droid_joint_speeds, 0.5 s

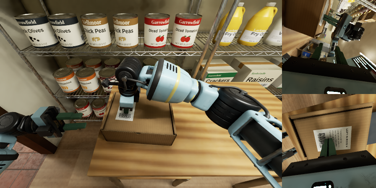R joints 105 5 -75 84 -104 94 -14, 497 66 920, 4 14 -99, 100 2 4, 2. L joints 29 51 -3 114 134 -65 25, 408 216 972, 9 -100 -3, 14 -2 99, 40. Torso joints 400. Base. Head 0 44. Camera 197 0 1309, 72 0 -69, 0 -100 0

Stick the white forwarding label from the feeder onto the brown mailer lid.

[-0.02, 0.03, -0.01, 0.16, 0.00, 0.02, 0.12, 0.94, 0.00, 0.00, 0.00, 0.00, 0.00, 0.00, 0.00, 0.63, 0.000, 0.001, 0.000, 0.000, 0.00, 0.00]
